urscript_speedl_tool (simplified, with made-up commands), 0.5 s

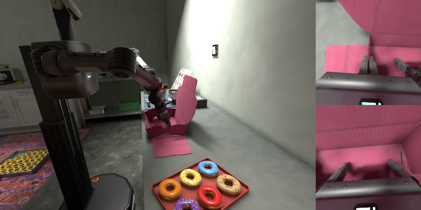R 51 413 821, 38 93 4, 11 0 -99, 110. L 33 366 984, 48 88 3, 6 0 -100, 3. Base. Camera 431, -2 31 95, 100 6 0

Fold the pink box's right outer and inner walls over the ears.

right: speedl(in_tool([0.000, 0.000, 0.000, 0.00, 0.00, 0.00]), a=5)
right: rq_move(0)
left: speedl(in_tool([-0.024, -0.001, 0.061, 0.02, 0.23, 0.00]), a=5)
left: rq_move(244)
set_base([0.000, 0.000, 0.000])
